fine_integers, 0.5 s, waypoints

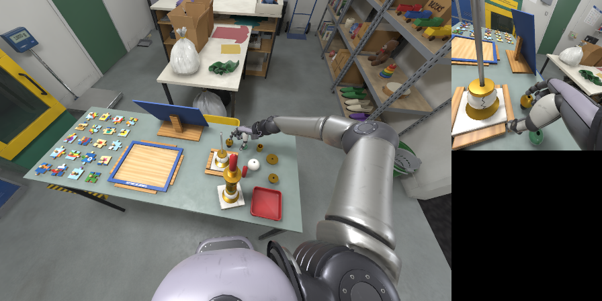R 542 -94 93, -26 43 -87, 85 52 0, 41, tips 13 3 105, 13 75 105, 5 37 62, -8 34 55. Base. Head -5 57. Camera 121 -8 679, 55 -5 -84, -9 -100 0
54236,-9388,9292,-13018,-23229,-3521,4073,1264,269,10452,1276,7541,10499,520,3663,6198,-840,3405,5496,0,0,0,-908,9875

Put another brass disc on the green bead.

49963,-3406,9968,-9505,-24629,-2586,4069,1262,202,10441,1272,7546,10496,521,3685,6171,-838,3405,5506,-15,-5,0,-886,9848
